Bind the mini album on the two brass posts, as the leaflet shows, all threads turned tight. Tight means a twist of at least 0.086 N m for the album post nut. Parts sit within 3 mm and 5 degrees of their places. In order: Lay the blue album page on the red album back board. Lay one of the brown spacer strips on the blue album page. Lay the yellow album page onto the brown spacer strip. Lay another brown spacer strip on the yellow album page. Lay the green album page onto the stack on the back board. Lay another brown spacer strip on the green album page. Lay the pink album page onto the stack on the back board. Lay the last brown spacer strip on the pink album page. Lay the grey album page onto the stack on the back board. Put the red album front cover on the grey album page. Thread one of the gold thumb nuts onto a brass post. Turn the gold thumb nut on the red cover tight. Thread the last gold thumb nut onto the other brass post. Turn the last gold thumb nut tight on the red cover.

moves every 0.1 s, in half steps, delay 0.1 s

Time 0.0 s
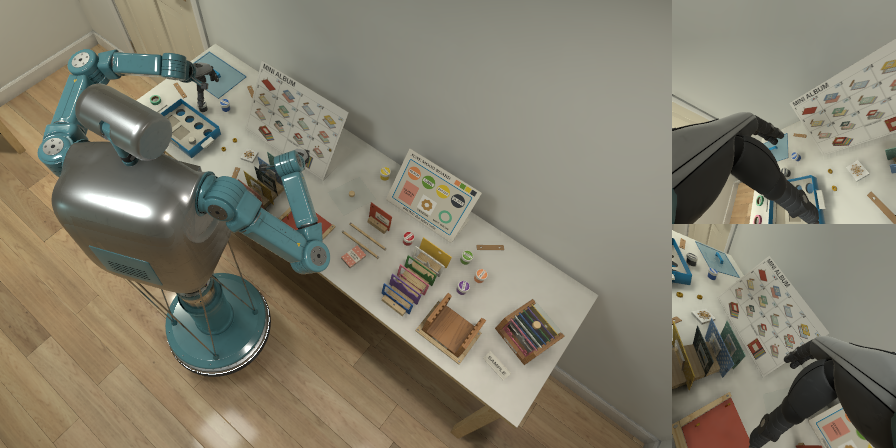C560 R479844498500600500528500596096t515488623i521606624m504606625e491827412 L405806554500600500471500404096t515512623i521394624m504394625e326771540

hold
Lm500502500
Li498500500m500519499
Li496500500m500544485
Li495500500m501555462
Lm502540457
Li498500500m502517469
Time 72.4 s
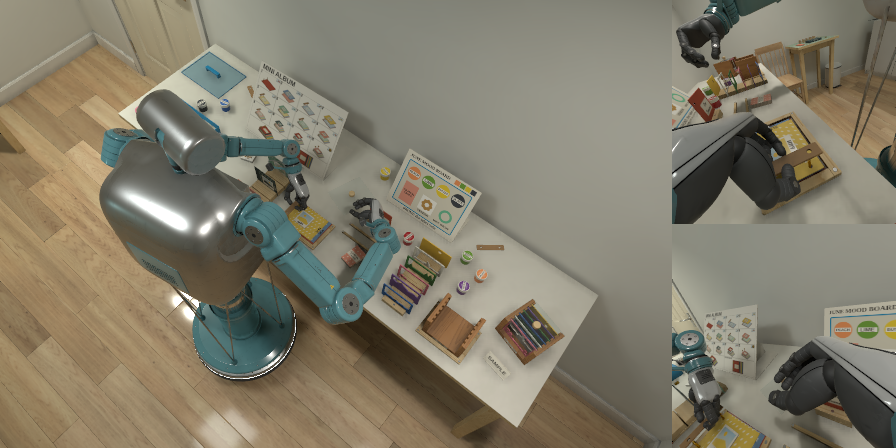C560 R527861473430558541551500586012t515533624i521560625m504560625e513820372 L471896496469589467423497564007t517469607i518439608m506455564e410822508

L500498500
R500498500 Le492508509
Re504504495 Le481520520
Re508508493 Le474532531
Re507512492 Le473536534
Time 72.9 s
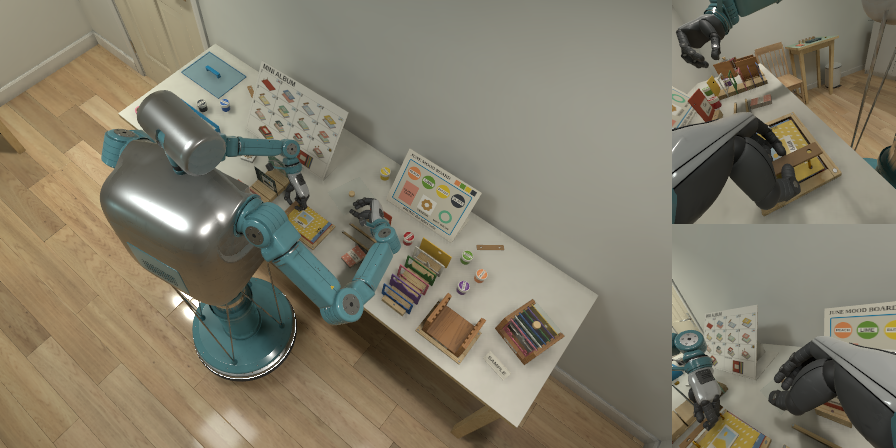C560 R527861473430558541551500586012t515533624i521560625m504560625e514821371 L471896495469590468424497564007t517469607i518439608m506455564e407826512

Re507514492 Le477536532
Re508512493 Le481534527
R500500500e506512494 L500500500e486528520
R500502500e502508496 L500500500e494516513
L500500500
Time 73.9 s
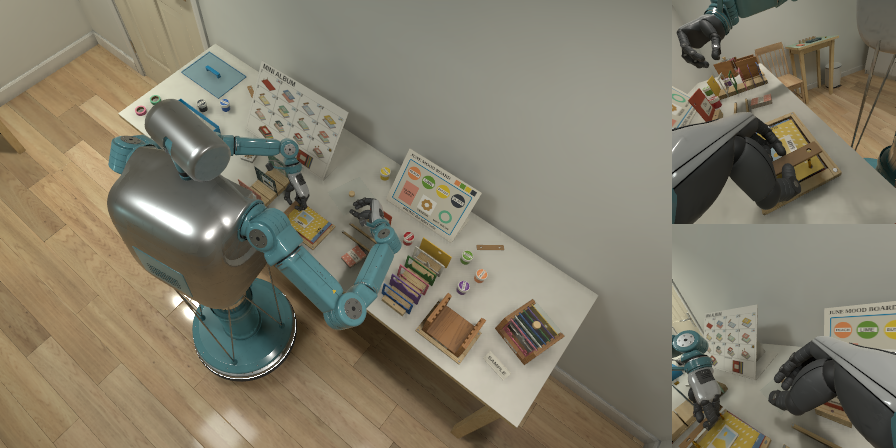C560 R527861473430558541551500586012t515533624i521560625m504560625e515824370 L471896496469589467423497564007t518469607i518439608m506455564e403833518

L504512500499500503500
L503510501e512492498
L501506502e505492504
L501508502e503496501
L500512500e505496497
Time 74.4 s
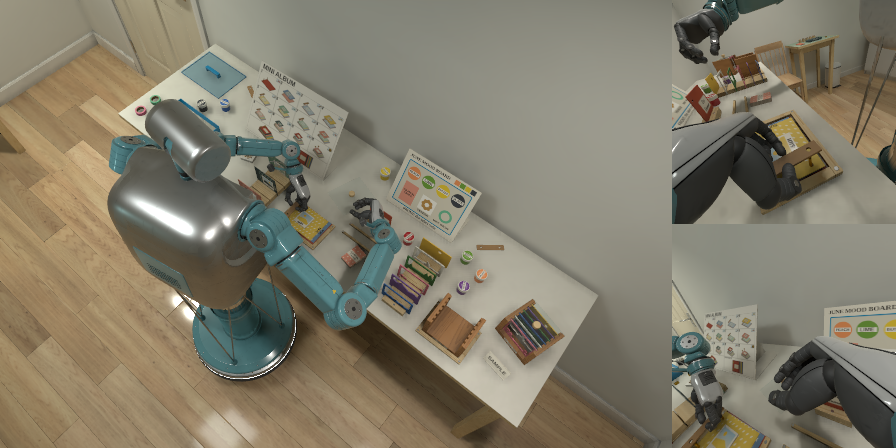C560 R527861473430558541551500586012t515533624i521560625m504560625e515825370 L472898496468589467423497564007t518469607i518439608m506455564e405832517

L499514498e507496496
L500512500e506498494
L500508500e502500496
Le501500497
hold
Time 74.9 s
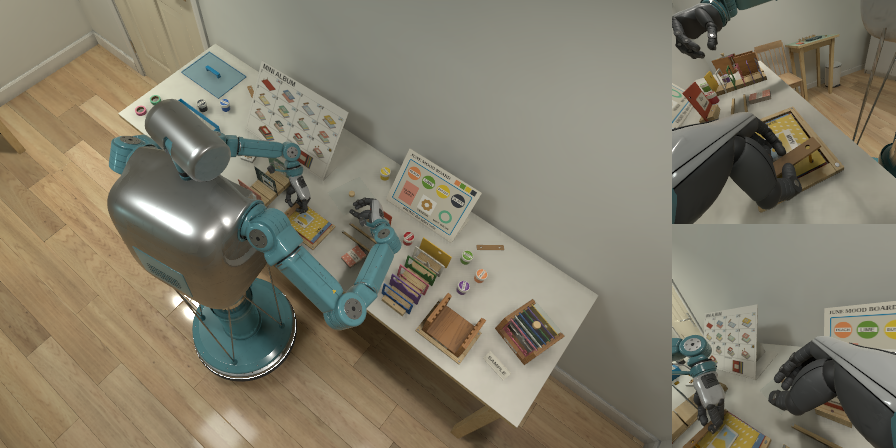C560 R527861473430558541551500586012t515533624i521560625m504560625e515825370 L472901496468589467423497564007t518469607i518439608m506455564e407831516

hold
L500492500
L500482500
L498478501
L498480501
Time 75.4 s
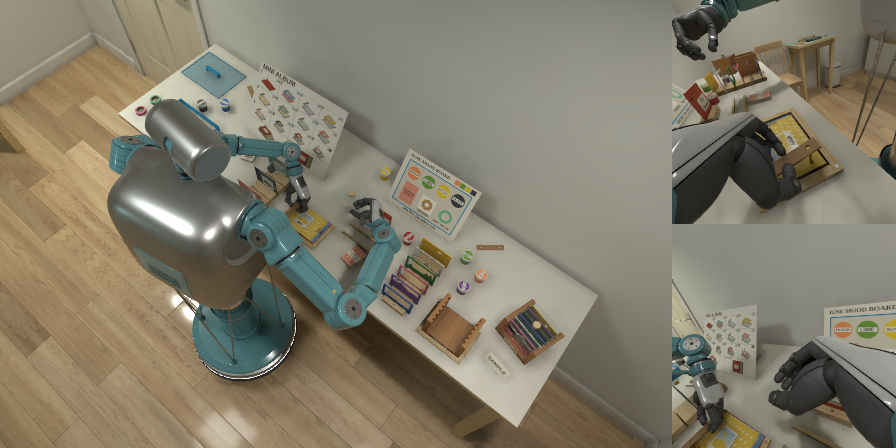C560 R527861473430558541551500586012t515533624i521560625m504560625e515825370 L472898496468589467424497564007t518469607i518439608m506455564e405831518

L500488500
hold
hold
L500500500502500495500
L499500498506502490500
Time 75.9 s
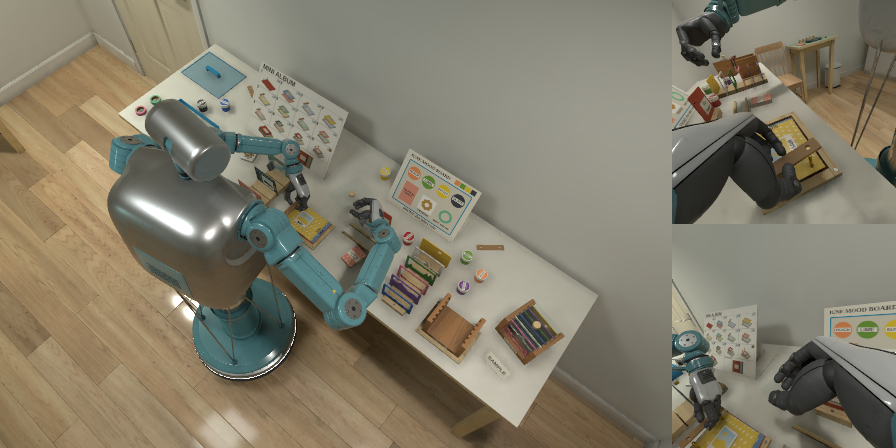C560 R527861473430558541551500586012t515533624i521560625m504560625e515825370 L472896496469589467424497564007t518469607i518439608m506455564e404831520

L499500498506504490500
L499500498506504490500
L499500498505502488500t499498499i501505497
L499500498505502488500
L500500500506504490500
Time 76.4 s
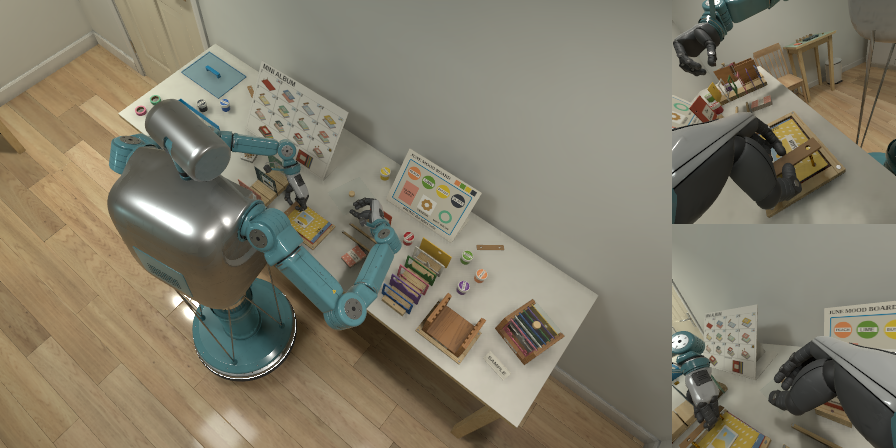C560 R527861473430558541551500586012t515533624i521560625m504560625e515825370 L472896495477594473425501566007t518469607i518439608m506455564e399832522

L500502500504504491500
hold
L500500500502500499500
hold
hold
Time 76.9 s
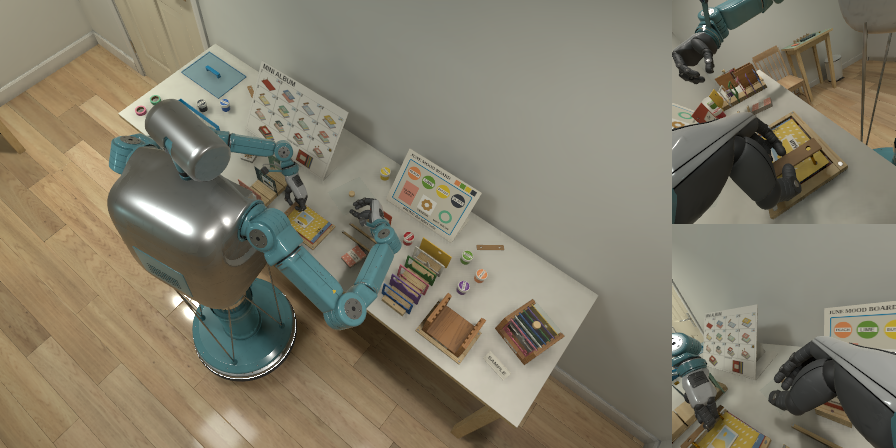C560 R527861473430558541551500586012t515533624i521560625m504560625e515825370 L472897495482595476426503568008t518470607i518439607m506455564e397833523

L500502500502500503500
L500504500504498507500
L500504500506498506500
L500502500506498506500
L502502499507500508500
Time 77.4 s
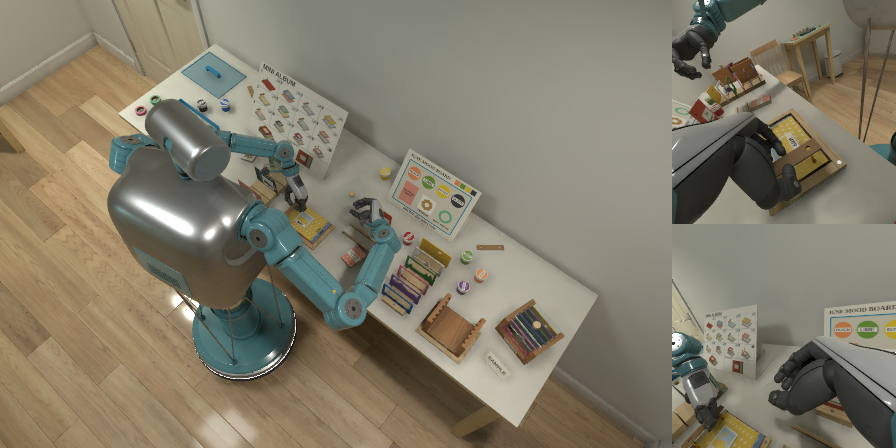C560 R527861473430558541551500586012t515533624i521560625m504560625e515825370 L472897496478595479426498567008t518470607i518439607m506455564e399832523

L502504499504500507500
L500504500502500503500
L500504500
L500506500
L500510500
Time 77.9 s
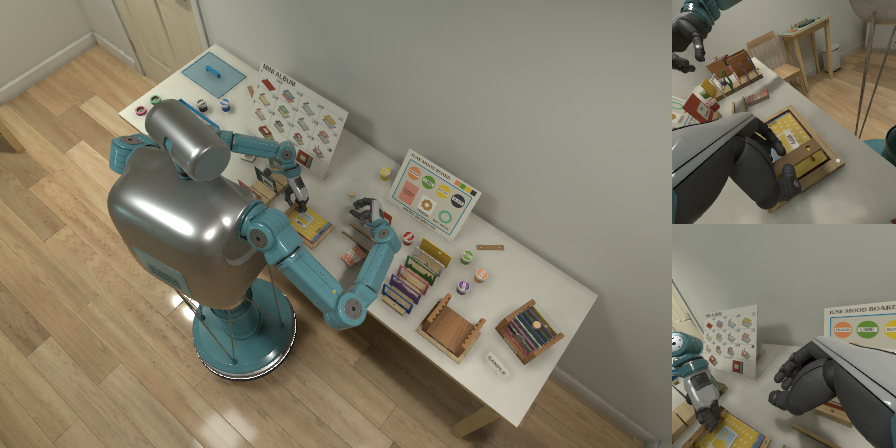C560 R527861473430558541551500586012t515533624i521560625m504560625e515825370 L472898496474595481426493567008t518470607i518439607m506455564e400831522

L500512500
L500512500
L500508500
hold
hold
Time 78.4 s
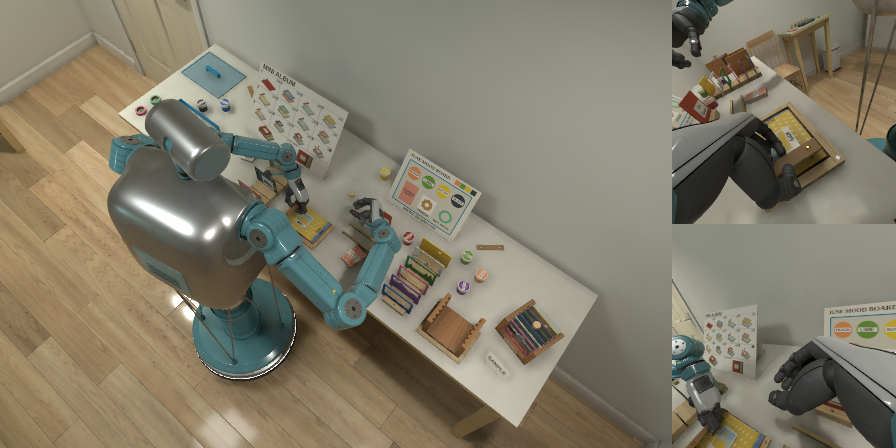C560 R527861473430558541551500586012t515533624i521560625m504560625e515825370 L472901496475595481426493567008t518470607i518439607m506455564e401832521

hold
L500510500t499497498i501504499
L500518500
L500520500
L500516500
L500510500
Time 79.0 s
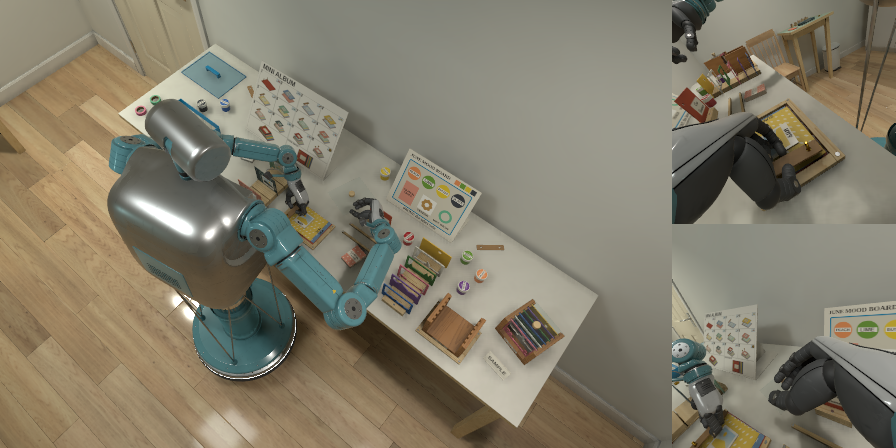C560 R527861473430558541551500586012t515533624i521560625m504560625e515825370 L472904496475595481426493567007t517470607i519439608m506455564e402833519

hold
hold
hold
Lt500499499i500502499
Lt501500500i500501500
Lt500501500i500499500
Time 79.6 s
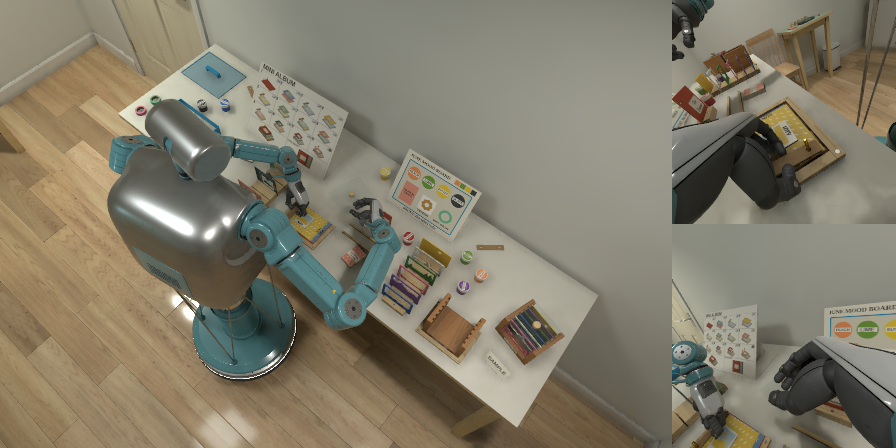C560 R527861473430558541551500586012t515533624i521560625m504560625e515825370 L472905496475595481426493567007t517470607i519439608m506455564e402834518

Lt500502500i500498500
Lt499503500i500497500
Lt499506501i499493500m500501504
Lt500504499m500501507
Lt500502499m500501507
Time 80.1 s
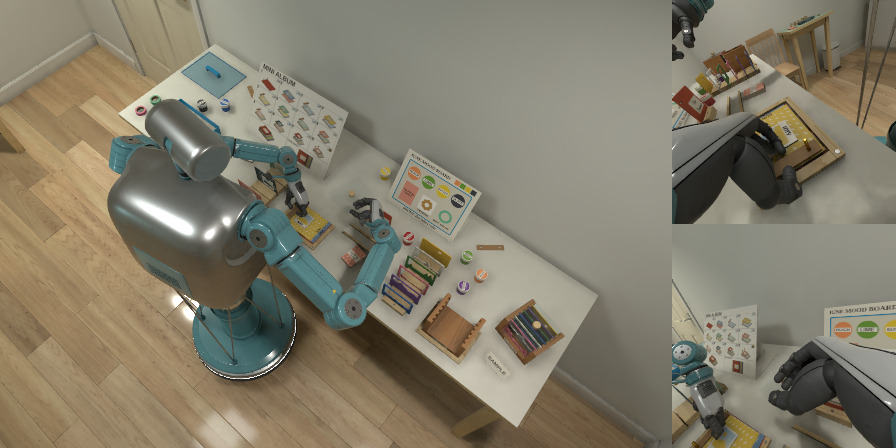C560 R527861473430558541551500586012t515533624i521560625m504560625e515825370 L472905496475595481426493567015t517474608i518434608m506456567e402834518

Li499498500m500500505
Lm500500503
Li499499500
Lm500500501
L502492499i499499500
L502474499
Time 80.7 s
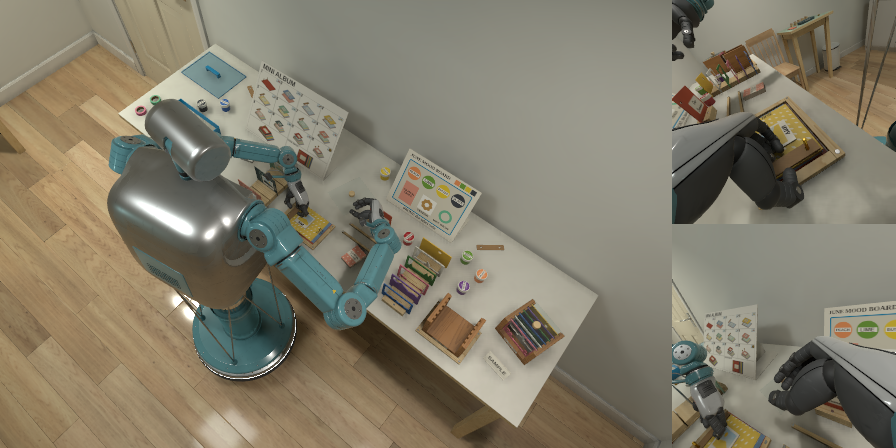C560 R527861473430558541551500586012t515533624i521560625m504560625e515825370 L472905496475595481426493567016t517475607i517432608m506456574e402833519

L500458500e488480528
L498450501i500501500
L500444500500498500500
L500434500
L500434500
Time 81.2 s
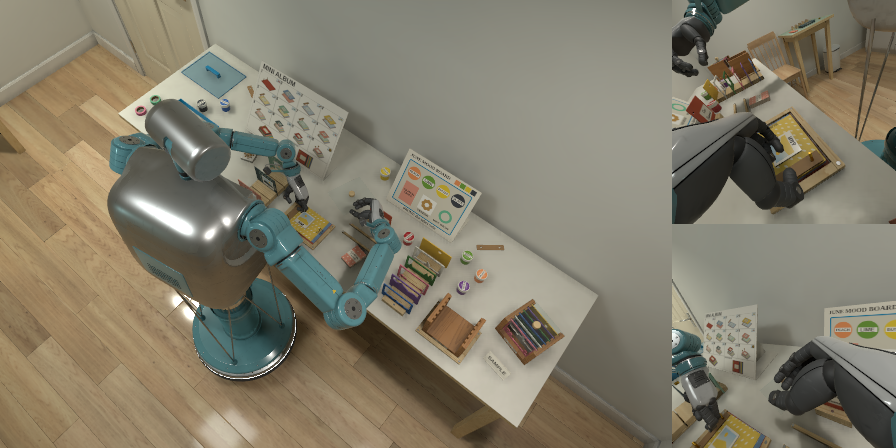C560 R527861473430558541551500586012t515533624i521560625m504560625e515825370 L472893496475595482425493566016t517475607i517432608m506456574e399828526

L500446500
L500466500
hold
hold
hold
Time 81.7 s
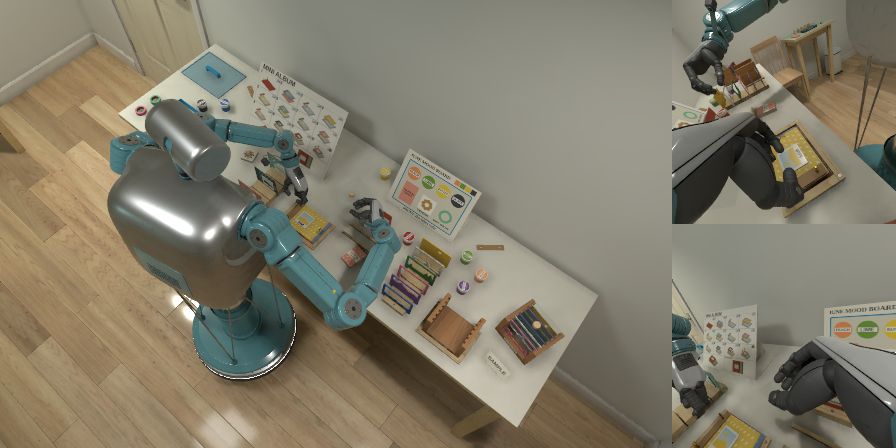C560 R527861473430558541551500586012t515533624i521560625m504560625e515825370 L472883496475595481425493566016t517475607i517432608m506456574e398825529

R498500501
R489504504e492512502
R473512513499500503500e481532506
R458518524e467554514
R447520537499502503500e456568523
